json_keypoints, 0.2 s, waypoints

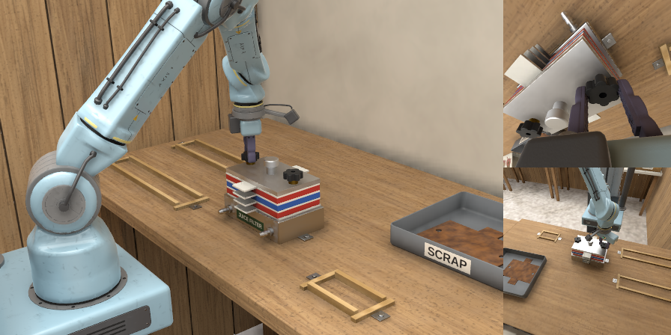R 511 119 136, 1 0 -100, 43 90 0, 35. Base. Camera -273 -1059 634, 52 78 -35, 82 -57 -5
{"arm": {"points": [510.4, 118.3, 256.2, 499.3, 93.6, 136.1, 523.1, 143.6, 136.4]}, "base": [0.0, 0.0, 0.000]}

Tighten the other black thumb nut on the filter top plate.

{"arm": {"points": [508.6, 117.2, 256.3, 504.7, 108.5, 136.2, 514.1, 126.2, 136.3]}, "base": [0.0, -0.1, 0.000]}
